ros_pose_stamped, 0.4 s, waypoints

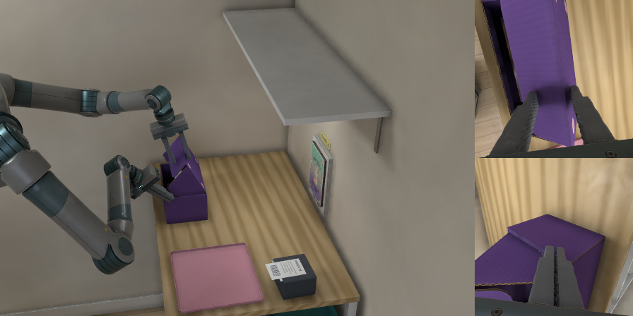R 599 -104 989, 70 2 -71, -67 36 -65, 2. L 687 -33 1092, 24 -9 -97, 90 -34 26, 46. Base. Camera -89 -1737 2200, 44 74 -51, 86 -51 0
right_pose: {position: {x: 0.5990, y: -0.1043, z: 0.9892}, orientation: {x: -0.528, y: 0.760, z: -0.207, w: 0.316}}
right_gripper: {position: 0.0022}
left_pose: {position: {x: 0.6874, y: -0.0333, z: 1.0919}, orientation: {x: 0.816, y: 0.563, z: 0.075, w: 0.108}}
left_gripper: {position: 0.0464}
base: {forward: 0.0000, left: 0.0000, turn_left: 0.000}

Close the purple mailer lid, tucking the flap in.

right_pose: {position: {x: 0.5994, y: -0.1043, z: 0.9869}, orientation: {x: -0.530, y: 0.760, z: -0.206, w: 0.314}}
right_gripper: {position: 0.0063}
left_pose: {position: {x: 0.6618, y: -0.0227, z: 1.0608}, orientation: {x: 0.792, y: 0.548, z: 0.155, w: 0.221}}
base: {forward: 0.0001, left: 0.0000, turn_left: 0.000}
